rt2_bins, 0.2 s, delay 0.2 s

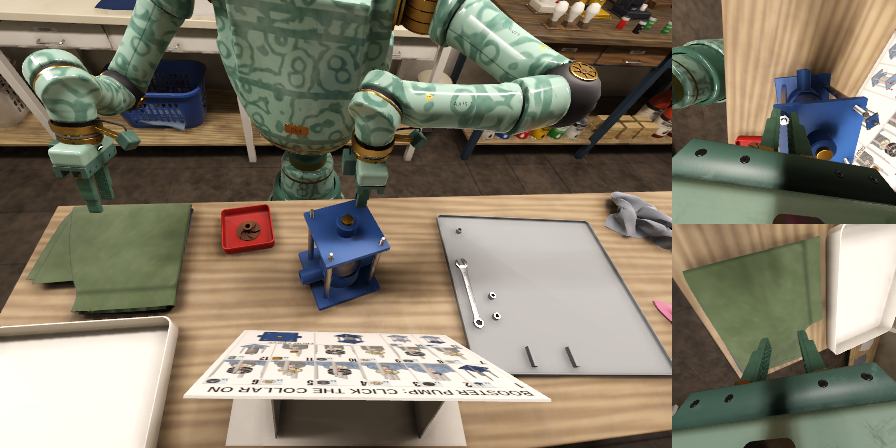R 445 -315 172, 34 -2 -94, 91 25 33, 38. L 356 177 195, 0 1 -100, 98 19 0, 12. Base. Camera 770 148 660, -59 -2 -81, -14 99 8

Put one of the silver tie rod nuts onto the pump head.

0 128 128 128 128 128 128 167 128 128 128 128 126 46 254 128 128 128
